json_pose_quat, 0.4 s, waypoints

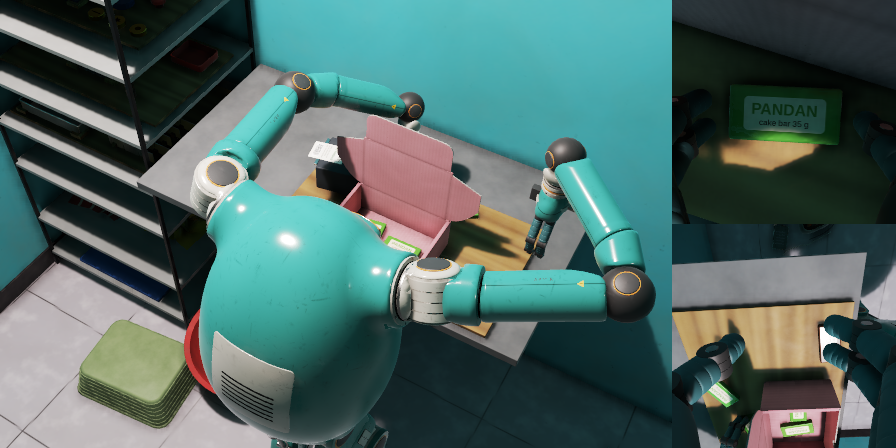R 368 -338 1052, -1 0 -100, -100 0 1, 57, tips 0 -38 146, 12 37 147, -12 37 147. L 478 46 863, -38 -16 -91, -25 97 -6, 103, tips 0 61 145, 12 -59 147, -12 -59 147. Base. Camera -797 -548 2354, 56 35 -75, 52 -85 0
{"right": {"position": [0.368, -0.338, 1.052], "rotation": [0.002, 0.708, -0.707, -0.001], "gripper": 0.057, "thumb": [0.000, -0.038, 0.146], "index": [0.012, 0.037, 0.147], "middle": [-0.012, 0.037, 0.147]}, "left": {"position": [0.478, 0.046, 0.863], "rotation": [0.202, 0.117, -0.971, 0.057], "gripper": 0.103, "thumb": [0.000, 0.061, 0.145], "index": [0.012, -0.059, 0.147], "middle": [-0.012, -0.059, 0.147]}, "base": [0.000, 0.000, 0.000]}

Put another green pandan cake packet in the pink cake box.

{"right": {"gripper": 0.058, "index": [0.012, 0.038, 0.147]}, "left": {"position": [0.479, 0.046, 0.848], "index": [0.012, -0.060, 0.146], "middle": [-0.012, -0.060, 0.146]}}
